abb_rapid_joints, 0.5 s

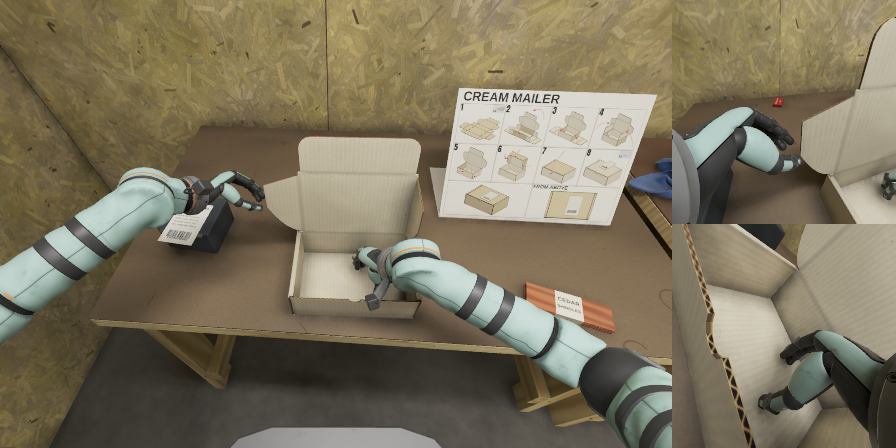R joints 35 31 -48 102 43 -74 54, 464 -66 794, 1 0 -100, 88 48 1, 57, tips 12 4 104, 18 73 105, 3 73 105. L joints 37 51 -34 99 75 -46 68, 554 156 937, 3 -72 -70, -100 -4 0, 16, tips 13 -25 105, 18 -53 106, 4 -55 105. Torso joints 270. Base. Head 0 45. Camera 120 2 1393, 64 0 -77, 0 -100 0
T_ROB_R: MoveAbsJ [34.6,30.9,-48.4,101.8,43.3,-74.4,53.6], vmax, fine, tool0;
T_ROB_R: g_MoveTo 56.7;
T_ROB_R: Set_thumb [12.3,4.0,103.9];
T_ROB_R: Set_index [17.6,73.4,105.1];
T_ROB_R: Set_middle [3.1,73.3,104.6];
T_ROB_L: MoveAbsJ [37.4,51.4,-34.0,98.7,75.1,-46.1,67.9], vmax, fine, tool0;
T_ROB_L: g_MoveTo 16.3;
T_ROB_L: Set_thumb [13.0,-24.9,104.7];
T_ROB_L: Set_index [17.7,-53.0,105.8];
T_ROB_L: Set_middle [3.5,-54.6,105.0];
Set_torso [270.4];
Set_base [0.0,0.0,0.0];
Set_head [0.1,45.0];

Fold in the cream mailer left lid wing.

T_ROB_R: MoveAbsJ [33.8,30.6,-48.9,100.5,41.6,-72.1,52.9], vmax, fine, tool0;
T_ROB_R: g_MoveTo 41.5;
T_ROB_R: Set_thumb [13.4,9.0,105.2];
T_ROB_R: Set_index [17.6,72.4,106.1];
T_ROB_R: Set_middle [4.2,73.3,105.8];
T_ROB_L: MoveAbsJ [37.8,46.9,-35.4,99.0,68.2,-47.5,73.2], vmax, fine, tool0;
T_ROB_L: g_MoveTo 0.0;
T_ROB_L: Set_thumb [13.1,-34.2,104.7];
T_ROB_L: Set_index [17.7,-42.0,104.9];
T_ROB_L: Set_middle [3.5,-45.7,105.1];
